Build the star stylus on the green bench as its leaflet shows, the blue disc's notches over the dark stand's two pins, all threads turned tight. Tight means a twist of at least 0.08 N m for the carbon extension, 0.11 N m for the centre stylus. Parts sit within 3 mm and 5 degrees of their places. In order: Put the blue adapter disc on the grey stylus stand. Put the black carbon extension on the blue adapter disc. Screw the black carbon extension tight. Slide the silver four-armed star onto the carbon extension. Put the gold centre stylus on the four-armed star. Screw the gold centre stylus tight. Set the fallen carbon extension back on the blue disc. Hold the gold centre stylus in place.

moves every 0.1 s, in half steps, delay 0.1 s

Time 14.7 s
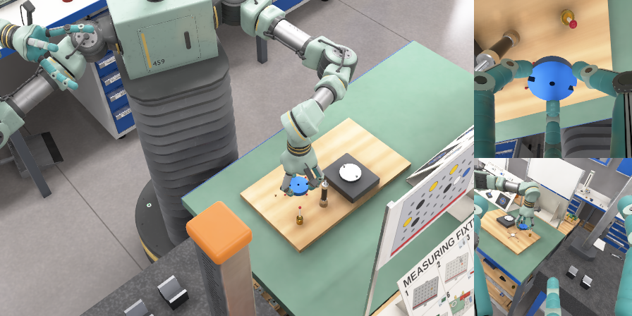C550 R386722523592507462461517409142t500418647i571541647m429541647e313779519 L519816491499600500437500422050t500532646i529483646m471483647e549768554

L518450512500446500500
L521450512500446500500
L526454515500444500500e512464511
L529456514500444500500e513466514
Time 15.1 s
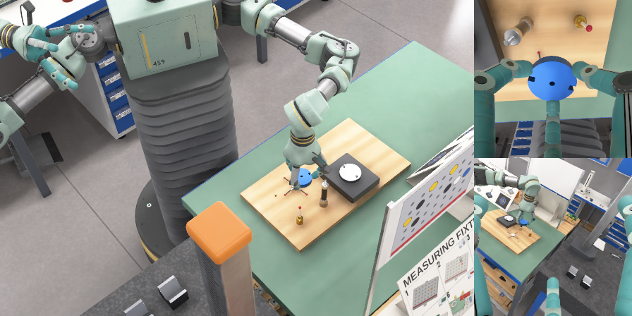C550 R386722523592507462461517409142t500418647i571541647m429541647e312779520 L521808492499600500461500408050t500532646i529483646m471483647e550764555

L533460519500444500500e513474514
L537466520500446500500e515480518
L540472522500446500500e518484521
L545480523500446500500e518486521
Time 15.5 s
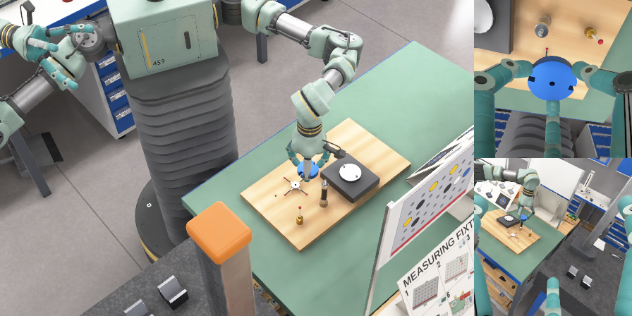C550 R386722523592507462461517409142t500418647i571541647m429541647e313779519 L526802494499600500489500401050t500532646i529483646m471483647e553759558

L546488524500446500500e519492524
L546494524500446500500
L546500524500446500500
L545506525500446500500
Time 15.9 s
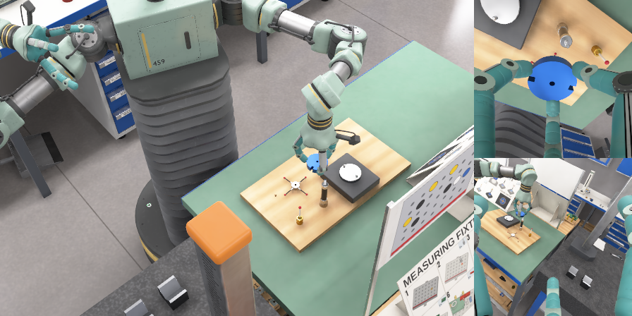C550 R386722523592507462461517409142t500418647i571541647m429541647e313779519 L533800497500600500521500402050t500532646i529483646m471483647e556758563

L545512525500444500500e518508526
L544514524500444500500e516508525
L543518522500444500500
L543520522500446500500
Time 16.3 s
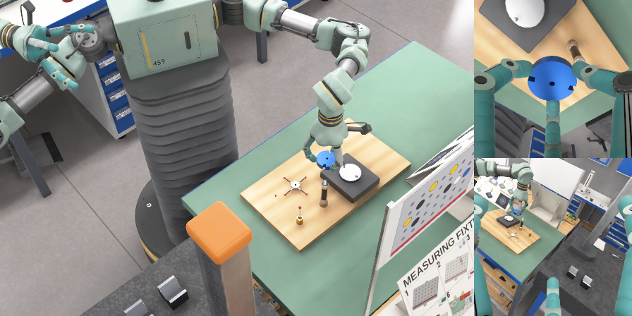C550 R386722523592507462461517409142t500418647i571541647m429541647e313779519 L539802500500600500544500410050t500532646i529483646m471483647e559759567

L541524521500446500500
L541526521500446500500
L538528521500446500500
L537530520500446500500
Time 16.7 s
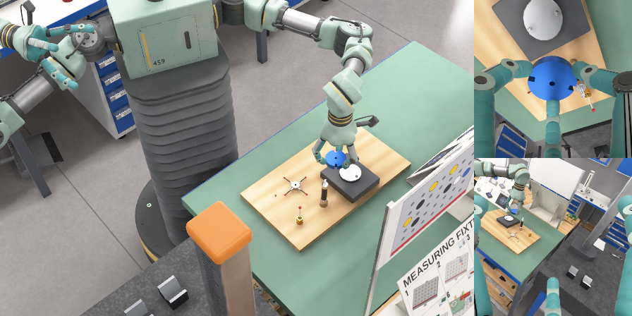C550 R386722523592507462461517409142t500418647i571541647m429541647e313779519 L545806503500600500568500426050t500532646i529483646m471483647e561762571

L537530520500444500500e508522518
L535532519501444498500e508514518
L533534519500444500500
L531536518500446500500
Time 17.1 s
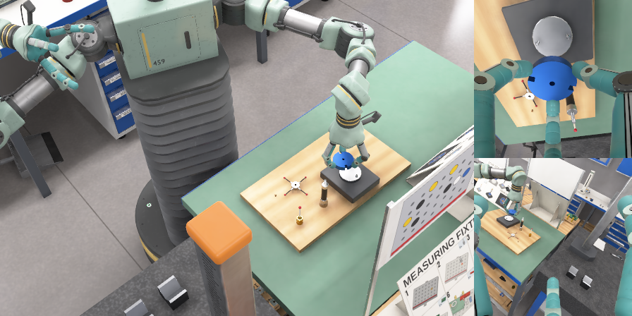C550 R386722523592507462461517409142t500418647i571541647m429541647e313779519 L551811506500600500586500448050t500532646i529483646m471483647e562765574

L528536516500446500500
L526536515500450500500
L521532512500456500500
L515528511500464500500
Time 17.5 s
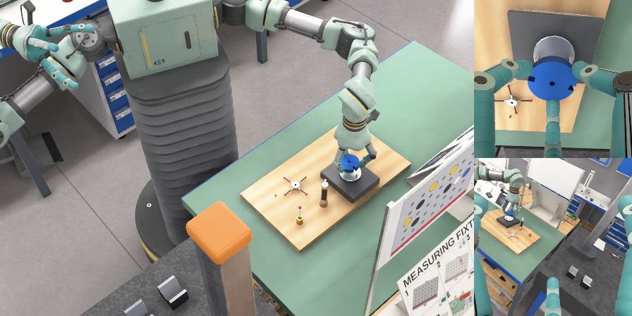C550 R386722523592507462461517409142t500418647i571541647m429541647e313779519 L555816508500600500597500474050t500532646i529483646m471483647e563769577

hold
L503508504
hold
L499498502500498500500
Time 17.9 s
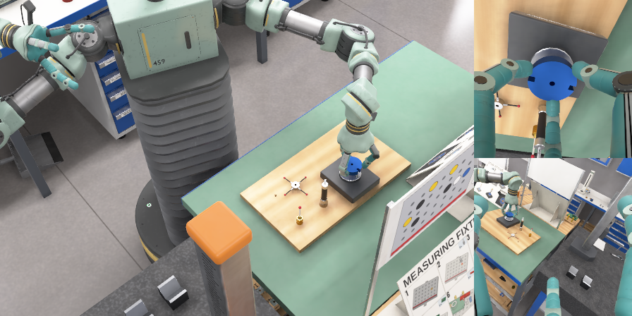C550 R386722523592507462461517409142t500418647i571541647m429541647e313779519 L557820509500600500599500489050t500532646i529483646m471483647e564771579

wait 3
L498498503
L496500503500498500500
L496502503
L496506503
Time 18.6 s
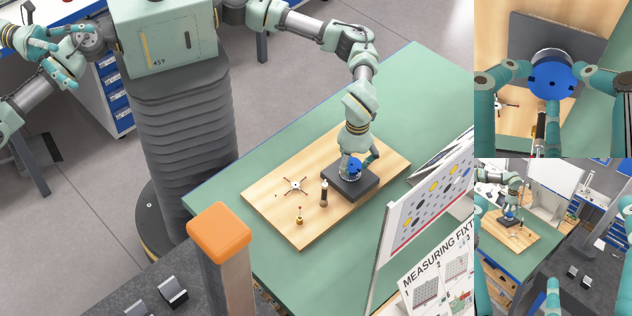C550 R386722523592507462461517409142t500418647i571541647m429541647e313779519 L557820509500600500600500490050t500532646i529483646m471483647e564772579

L497508501
L499510502t500485495i480511491m519512491
L499510502
L501510503
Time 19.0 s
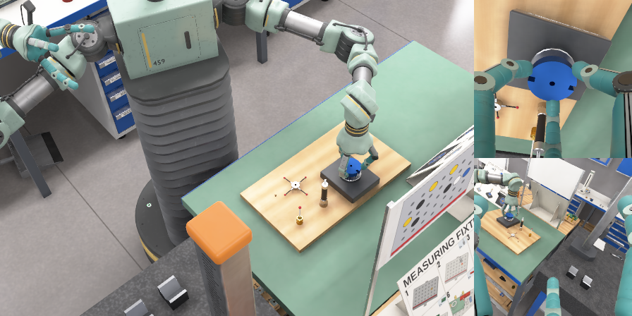C550 R386722523592507462461517409142t500418647i571541647m429541647e313779519 L557822509500600500600500491049t500532646i529483646m471484646e563773579

L498512503
L498512503
L499512502
L499510502
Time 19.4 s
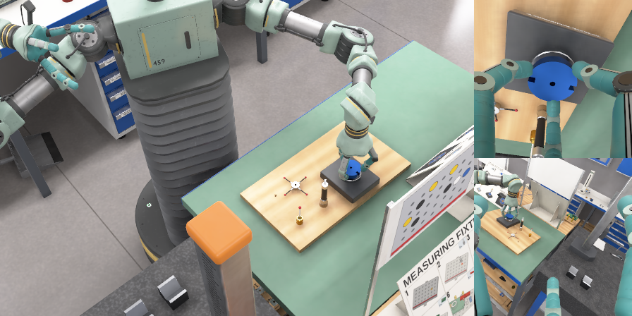C550 R386722523592507462461517409142t500418647i571541647m429541647e313779519 L557824509500600500600501491049t500532646i529483646m471484646e563774579

hold
hold
hold
Lt500489497i485508495m515509495
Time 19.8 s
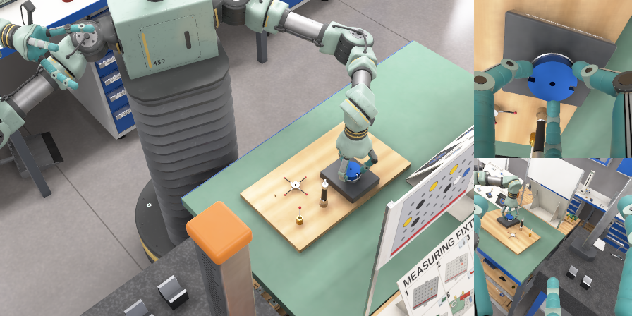C550 R386722524592507462461517409142t500418647i571541647m429541647e313779519 L557825509500600500600500491049t500532646i529483646m471484646e563775579

Lt500496499i495503499m505503499
Lt500501500i501500500m499500500
Lt500502500i502499500m498499500
Lt500503500i502498500m497499500
Lt500504500i503498500m497498500
Lt500507500i505497500m495497500
Lm496497500
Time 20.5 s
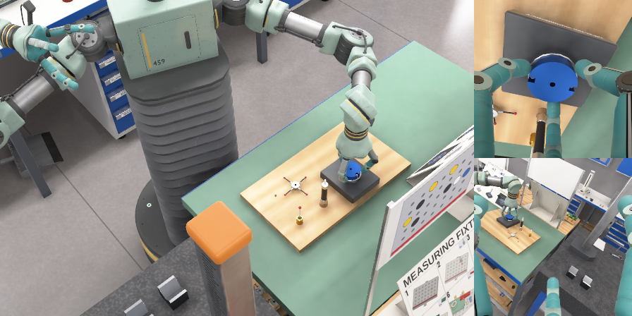C550 R386722523592507462461517409142t500418647i571541647m429541647e313779519 L557826509500600500600500491057t500536647i532482646m468482646e563775579

hold
hold
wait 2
L499478502500498500500t500492500i493504500m507504500
L497460501498494499500t500488500i490506500m510506500
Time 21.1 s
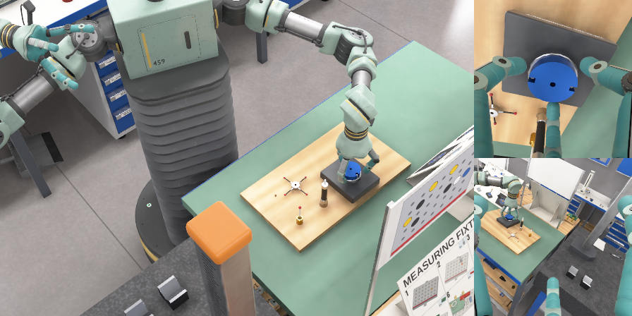C550 R386722523592507462461517409142t500418647i571541647m429541647e313779519 L557826509500600500600500491067t500542647i536479646m464480646e563775579

L492448498495482497500t500488500i490506500m510506500
L485448494490470494500t500492500m507504500
L478454490484460491500t500494498i492504498m508504498e502490501
L473458487478456490500t500488496i485509494m515508494e503494504
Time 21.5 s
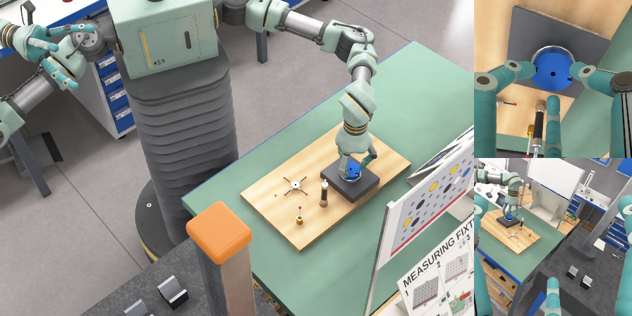C550 R386722523592507462461517409142t500418647i571541647m429541647e313779519 L556819508501600498600499500041t500528647i525485646m475486646e564772579

L471460486472456489500t500499500i499500500m501500500e505492507
L469464485469458490500t500496499i496502499m504502499e506492510
L468466484468460491500t500505502i505497503m495497503e506492510
L468468484467460493500t500498500i497502500m503502500e503496506
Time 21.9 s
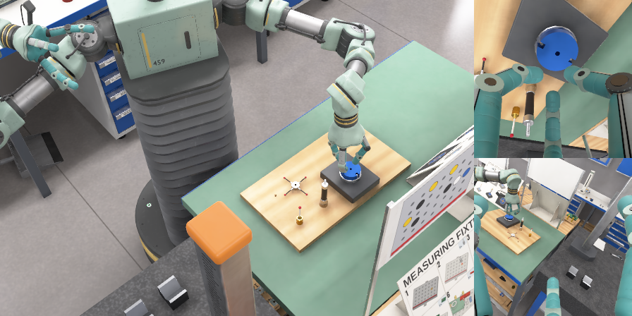C550 R386722523592507462461517409142t500418647i571541647m429541647e313779519 L552813505509598485597494523027t500522645i518489644m482489644e565771581

L466468483470458497500t500494498i492505497m508505497e499496497
L463468480472456501500t500501501i503499501m497499501e498494492
L462466479477454508500e493490480
L459466475482452513500i507496503m493496503e491482472
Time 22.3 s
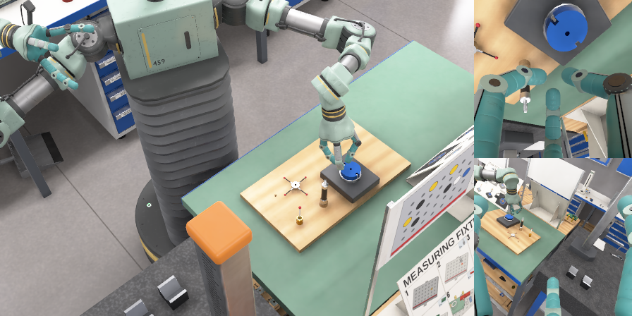C550 R386722524592507462461517409142t500418647i571541647m429541647e313779519 L548810503515595474591497541020t500520644i515491644m485492644e565770581

L459466475486452517500e487480465
L457468474488452518500e485482462
L457470474489452519500e482482458
L459472475490454517500e483480461
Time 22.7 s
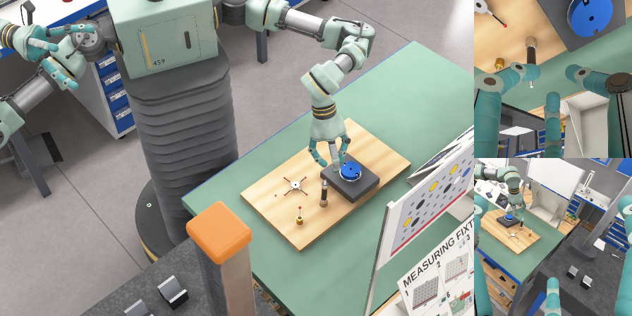C550 R386722523592507462461517409142t500418647i571541647m429541647e313779519 L541804498515594469576509564033t500524646i522488647m478488647e563767576

L466480479491460516500
L472488484493470512500
L483494490495480509500
hold
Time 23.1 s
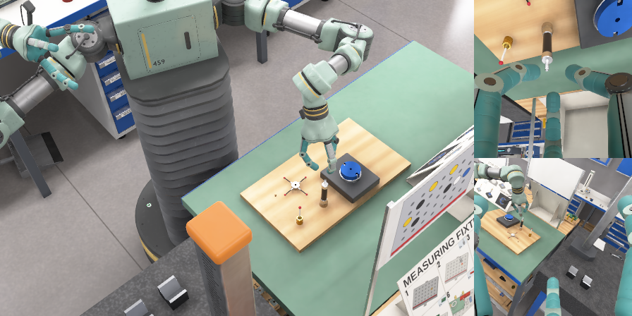C550 R386722523592507462461517409142t500418647i571541647m429541647e312779520 L536802494515594469562516577033t500524646i522488647m478488647e561765572

L497498501
hold
hold
hold
L501504498508500502500
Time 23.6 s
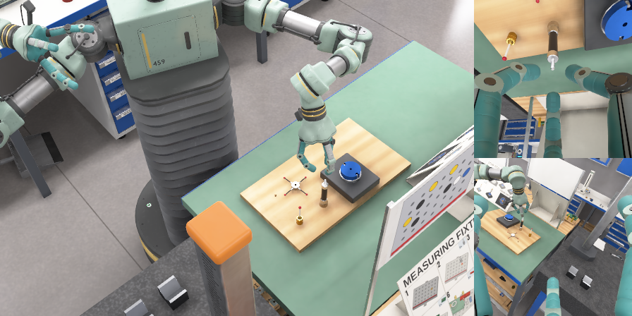C550 R386722523592507462461517409142t500418647i571541647m429541647e312779520 L535802494514594468558518580033t500524646i522488647m478488647e561765571

L504514493517500507500
L508526486530500512500
L508536482539500517500
L510540478540500518500
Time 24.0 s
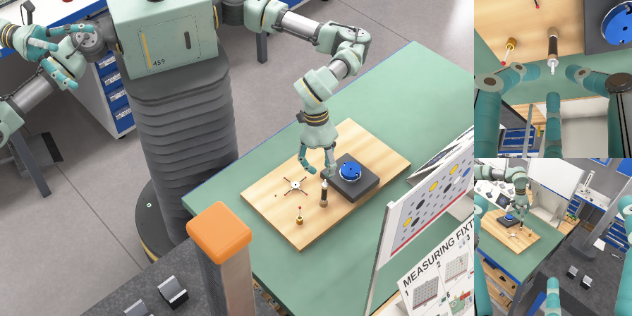C550 R386722524592507462461517409142t500418647i571541647m429541647e312779520 L535804493511597477557513581033t500524646i522488647m478488647e559765569

L509540480539500517500t500497500i497501500m503501500
L508538486531500515500t500497499i495503498m505502498
L505538491522500510500t500498500i498501500m502501500
L504536497t500497499i495503498m505503498
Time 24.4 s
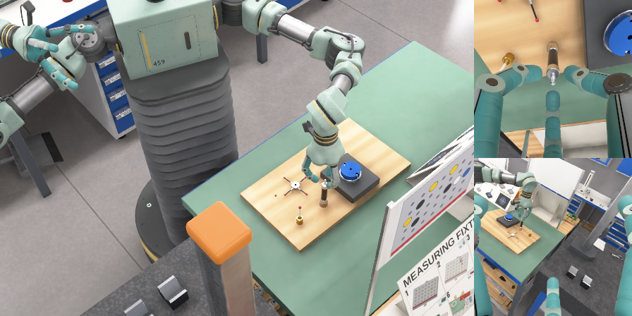C550 R386722523592507462461517409142t500418647i571541647m429541647e312779520 L536811490502600496556502583027t500522646i519489646m481489646e554764560

L502534501t500501501i501499501m499499501
L501526503502500501500t500501501i501499501m499500501
Li502499501m498499501
hold
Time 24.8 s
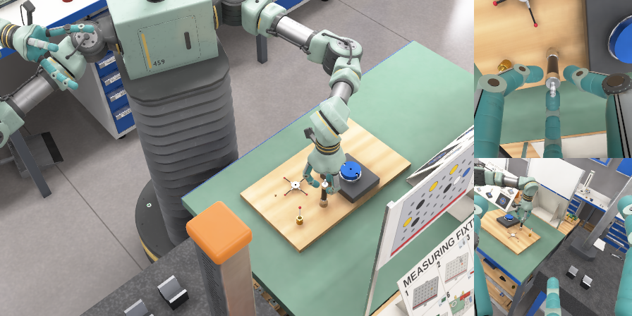C550 R386722523592507462461517409142t500418647i571541647m429541647e312779520 L536816490500600500556500583027t500522647i518489646m482489646e552766558

Lt500495500i497502500m503502500
Lt500488500i490506500m510506500
Lt500496498i495503498m505503498
Lt500497500i498501500m502501500
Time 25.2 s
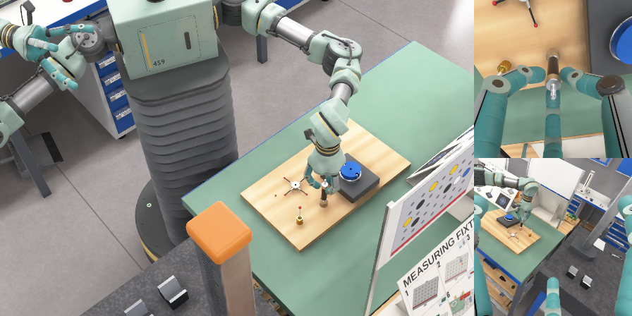C550 R386722523592507462461517409142t500418647i571541647m429541647e312779520 L536816490500600500556500583015t500515647i514492647m486492647e552766558

Lt500496498i496502498m504502498
Lt500490496i490506495m511506495
Lt500486494i484510491m517510491
Li483510490m517510490
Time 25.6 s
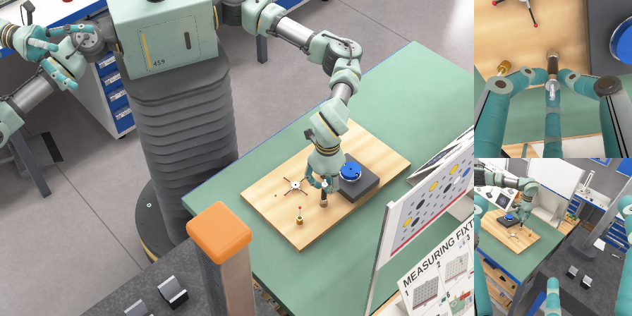C550 R386722523592507462461517409142t500418647i571541647m429541647e312779520 L536816490500600500556500583013t500514646i513493646m487493646e552766558

Lt500487494
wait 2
L501480503500498500500
L501466503500492500500
L504452505500482500500
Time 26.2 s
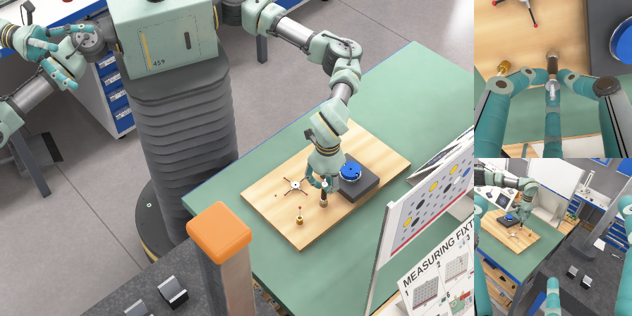C550 R386722523592507462461517409142t500418647i571541647m429541647e312779520 L536816490500600500556500583012t500513646i512493646m488493646e552766558

L509448509500470500500
L515448518500460500500
L523450524500454500500
L530454533500452500500
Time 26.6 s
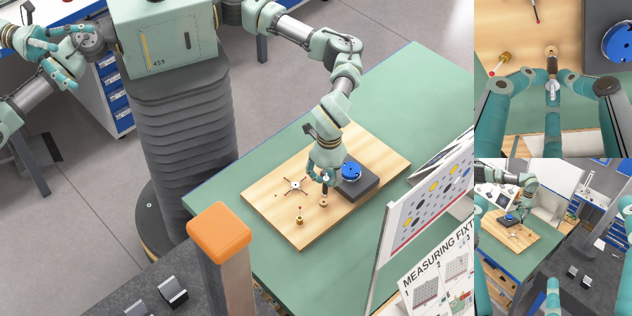C550 R386722523592507462461517409142t500418647i571541647m429541647e312779519 L537809490500600500546500589012t500513646i512493646m488493646e553762558

L537460537500450500500
L539466540500450500500
L541472541500450500500
L542478544500450500500
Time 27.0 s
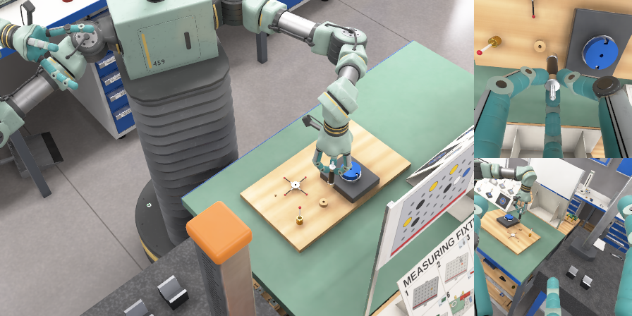C550 R386722523592507462461517409142t500418647i571541647m429541647e312779519 L542803495500600500522500597012t500513646i512493646m488493646e556760562

L542482544500450500500
L544486545500450500500
L544490545500450500500
L545494543500450500500
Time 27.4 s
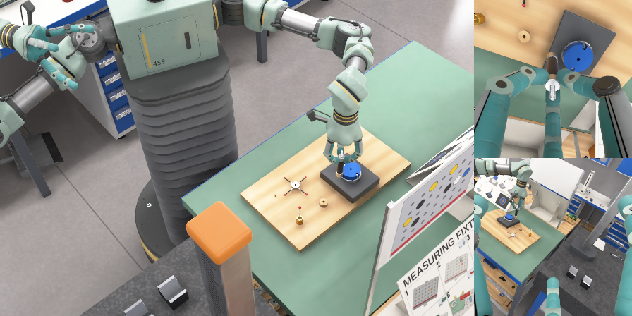C550 R386722523592507462461517409142t500418647i571541647m429541647e312779520 L548801501500600500497500600012t500513646i512493646m488493646e560759568

L541498541500452500500
L535502536500460500500
L526506528500468500500
hold
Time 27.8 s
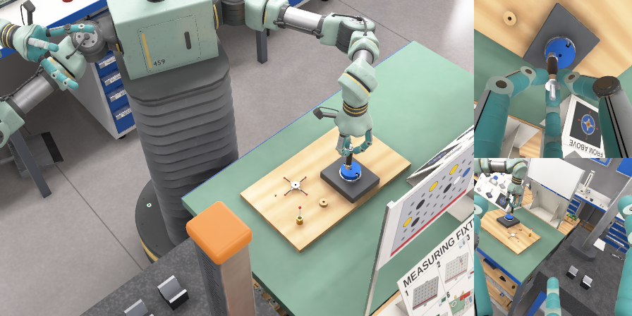C550 R386722523592507462461517409142t500418647i571541647m429541647e312779520 L555800507500600500472500596012t500513646i512493646m488493646e563761574

L508504511
hold
L501498503500498500500
hold
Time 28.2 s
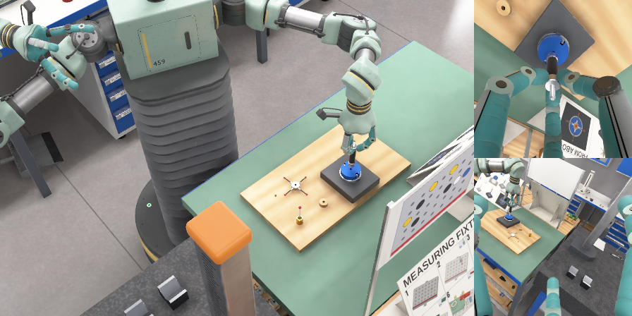C550 R386722523592507462461517409142t500418647i571541647m429541647e312779519 L557801509500600500464500593012t500513646i512493646m488493646e564762576

Li484508491
hold
L500498504
L499500506
L499502506
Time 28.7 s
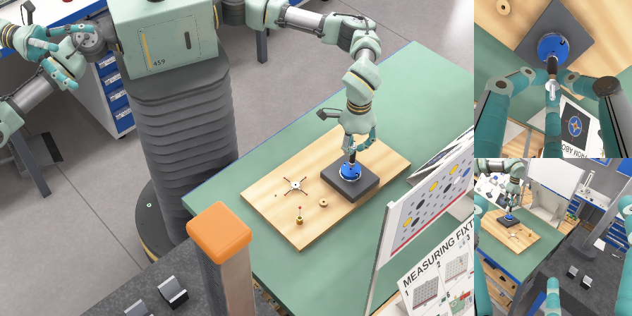C550 R386722523592507462461517409142t500418647i571541647m429541647e312779519 L557802509500600500464500593012t500513646i512492646m488493646e564762576

L499506506
L500508504
L500510504
L499510502
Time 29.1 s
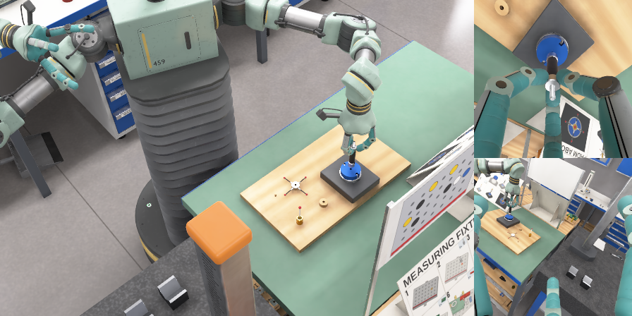C550 R386722523592507462461517409142t500418647i571541647m429541647e312779520 L557802509500600500464500593012t500513646i512492646m488493646e564762577

L499510502
L499508502
L499508502
hold
